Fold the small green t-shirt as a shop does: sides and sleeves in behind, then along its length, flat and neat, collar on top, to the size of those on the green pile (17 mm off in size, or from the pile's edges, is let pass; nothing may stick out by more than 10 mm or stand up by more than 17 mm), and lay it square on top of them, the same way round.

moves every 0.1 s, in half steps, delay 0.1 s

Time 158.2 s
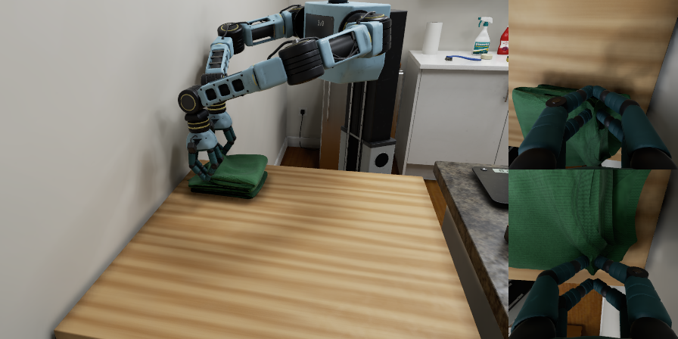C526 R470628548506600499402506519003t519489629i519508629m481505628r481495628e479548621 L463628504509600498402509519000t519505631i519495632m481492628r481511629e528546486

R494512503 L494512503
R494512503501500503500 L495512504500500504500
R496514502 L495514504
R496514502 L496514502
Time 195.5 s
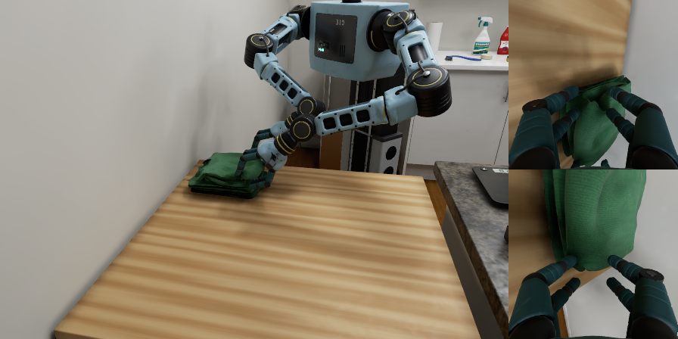C526 R503627539431571515431429516042t519469631i519528631m481528631r481472631e503555588 L493627499431570516431429516039t518528631i519472631m481472631r481528631e601562475

R514496499 L516498501
R516496501 L514494499
R516492501t500501500 L514492499
R513490501 L514490499
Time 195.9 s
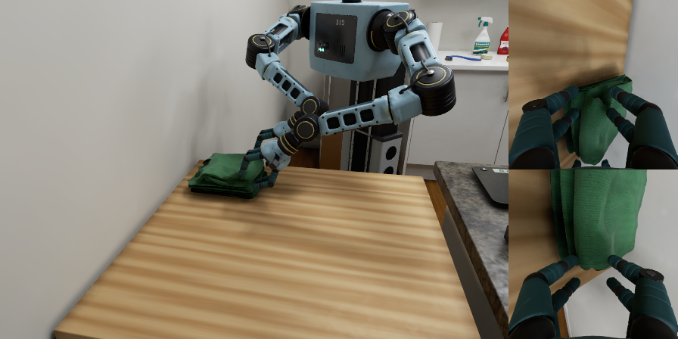C526 R506627539431571515431429516040t519471631i519528631m481528631r481472631e505555587 L496627498431570516431429516039t518528631i519472631m481472631r481528631e604561475

R511488499 L513488501
R510488501 L510488501
R507486501 L507486501
R506486503 L506486503
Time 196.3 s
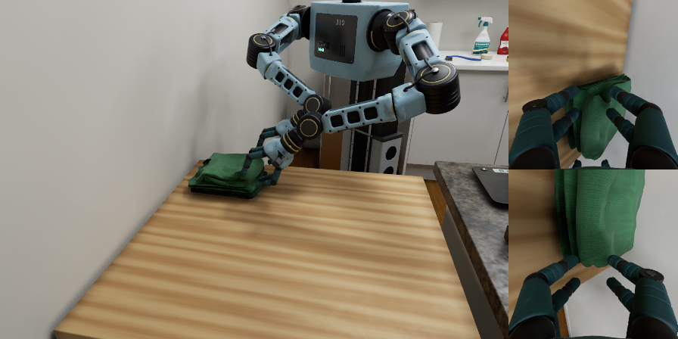C526 R507625538431571515431430516040t519472631i519528631m481528631r481472631e505554587 L497625497431571516431429516039t518528631i519472631m481472631r481528631e606560474

R504484501 L504484504
R503486503e499502501 L504486504
L503490503
hold
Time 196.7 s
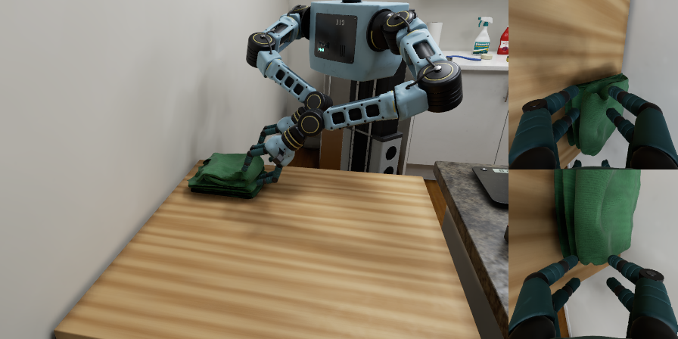C526 R508623538431571515431430516040t519472631i519528631m481528631r481472631e505554587 L498623497431571516431429516039t518528631i519472631m481472631r481528631e607559474

hold
hold
R501508501t500502500i500497500m500497500r500503500 L502508504t500498499i500503499m500503499r500497499
R503518503501502501500t500507499i500489498m500490498r500510498 L502518504499500499500t500494499i500510498m500510498r500490498
R503524503t500502500i500497500m500497500r500503500 L502526504t500498500i500503500m500503500r500497500
